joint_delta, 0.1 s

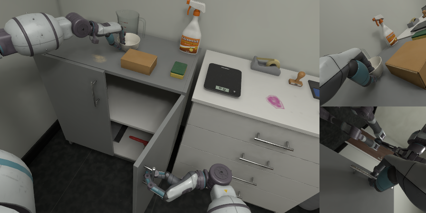R joints 94 10 -80 77 -35 93 -2, 507 250 734, -51 86 -5, -86 -51 2, 0, tips 22 55 151, 32 65 155, 6 61 152. L joints -43 76 79 87 88 -25 0, 634 887 893, 42 13 -90, -86 -26 -44, 0, tips 21 -46 154, 29 -63 155, 6 -67 154. Torso joints 266. Camera 320 -38 1450, 38 58 -72, 88 -46 10

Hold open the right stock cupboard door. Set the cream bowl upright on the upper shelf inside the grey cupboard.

R501497500495499503497500t504524488i496477489m501496498 L500501499499501501499500t505466485i499524489m501511494
